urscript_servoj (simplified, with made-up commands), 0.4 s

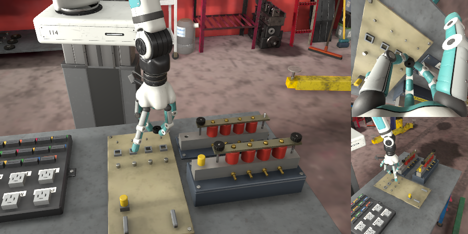R joints -43 33 127 0 20 -40, 353 274 929, 0 0 -100, 12 99 0, 21, tips 0 -18 146, 100 -32 139, 11 15 146, -11 15 146, -101 -33 139. Torso joints 804. Camera 1068 368 1477, -81 -5 -58, -6 100 1
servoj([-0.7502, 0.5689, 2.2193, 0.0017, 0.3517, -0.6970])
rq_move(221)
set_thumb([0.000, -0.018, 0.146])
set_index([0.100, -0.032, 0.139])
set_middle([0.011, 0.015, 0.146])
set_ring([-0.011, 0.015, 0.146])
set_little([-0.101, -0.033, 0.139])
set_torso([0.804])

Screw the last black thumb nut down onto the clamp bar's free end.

servoj([-0.9153, 0.4646, 2.0727, -0.0072, 0.6029, -1.2782])
rq_move(245)
set_thumb([0.000, -0.010, 0.142])
set_index([0.091, -0.030, 0.144])
set_middle([0.007, 0.009, 0.143])
set_ring([-0.007, 0.009, 0.143])
set_little([-0.093, -0.030, 0.144])
